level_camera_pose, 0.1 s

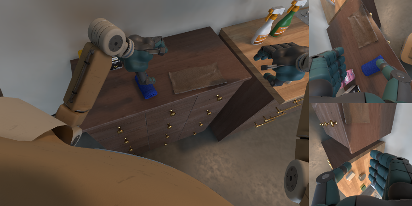R 492 518 472, 7 77 63, -11 -63 77, 57, tips 0 -43 181, 43 40 184, 14 40 184, -14 40 184, -43 40 184. L -9 487 453, 43 81 40, -10 49 -87, 99, tips 0 64 180, 43 -61 184, 14 -61 184, -14 -61 184, -43 -61 184. Camera 1613, 0 87 49, 100 0 0
R623629368507577563489437577057t500500500i500500500m500500500r500500500l500500500 L498622363543581540490549413099t500500500i500500500m500500500r500500500l500500500

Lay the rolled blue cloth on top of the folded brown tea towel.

R623629368507577563489437577058t500499500 L493622362539581543463557427100
